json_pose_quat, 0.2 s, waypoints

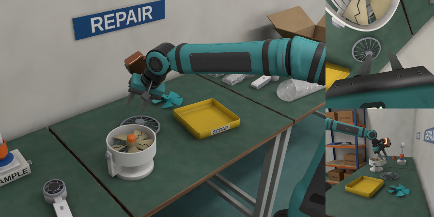R 584 250 958, 45 21 -87, 38 84 39, 46. Camera -307 732 1559, 71 -47 -52, -56 -83 0
{"arm": {"position": [0.584, 0.250, 0.958], "rotation": [0.199, 0.234, 0.938, 0.160], "gripper": 0.046}}

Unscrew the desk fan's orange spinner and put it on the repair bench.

{"arm": {"position": [0.547, 0.279, 0.969], "rotation": [0.088, 0.454, 0.875, 0.140]}}
